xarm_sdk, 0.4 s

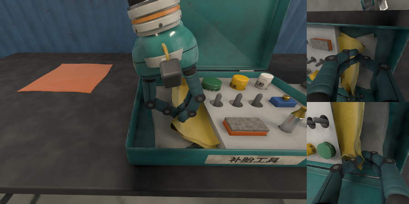R 478 -244 69, -11 -24 -96, 42 87 -26, 0, tips 0 4 141, 12 16 144, -12 18 145. L 333 -158 69, -11 -24 -96, 43 86 -27, 0, tips 0 3 140, 12 -7 144, -12 -7 144. Base. Head -26 37. Camera 186 -37 234, 72 -35 -61, -43 -90 0
right.set_servo_cartesian([478.4, -243.9, 68.8, -164.8, 0.2, 154.0])
right.set_gripper_position(0)
right.move_thumb(0.0, 4.0, 141.1)
right.move_index(11.5, 15.6, 144.4)
right.move_middle(-11.5, 18.4, 145.1)
left.set_servo_cartesian([332.6, -158.0, 68.7, -164.5, 0.3, 153.7])
left.set_gripper_position(0)
left.move_thumb(0.0, 3.4, 140.4)
left.move_index(11.5, -7.0, 144.3)
left.move_middle(-11.5, -6.9, 144.2)
base.move(0.0, 0.0, 0.0)
head.move(-25.8, 37.2)

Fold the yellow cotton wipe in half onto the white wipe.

right.set_servo_cartesian([487.2, -225.7, 51.4, -164.5, 0.3, 154.0])
right.move_thumb(0.0, 24.3, 125.8)
right.move_index(11.5, -0.9, 137.2)
right.move_middle(-11.5, -3.2, 136.5)
left.set_servo_cartesian([342.2, -140.3, 50.9, -164.1, 0.3, 153.7])
left.move_thumb(0.0, -15.6, 129.4)
left.move_index(11.5, 11.7, 134.6)
left.move_middle(-11.5, 11.9, 134.4)
base.move(0.0, 0.2, 0.0)
